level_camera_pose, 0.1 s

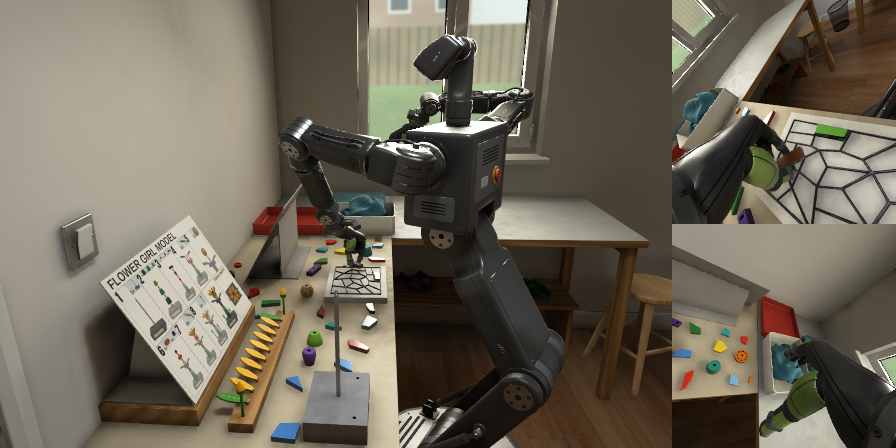R 224 320 1728, 0 100 0, -82 0 58, 96, tips 15 -12 123, 21 106 124, 4 106 125, -13 107 122, -28 104 102. L 50 607 1449, 1 100 0, -70 1 -71, 6, tips 14 -31 124, 16 -60 125, 7 -44 67, -10 -42 59, -21 -40 54. Base. Camera 1438, -1 31 95, 100 2 0
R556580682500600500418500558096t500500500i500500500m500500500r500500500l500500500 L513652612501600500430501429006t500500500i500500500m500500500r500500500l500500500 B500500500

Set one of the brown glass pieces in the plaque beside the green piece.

L514652613501600500424500435000t501494498i501505498
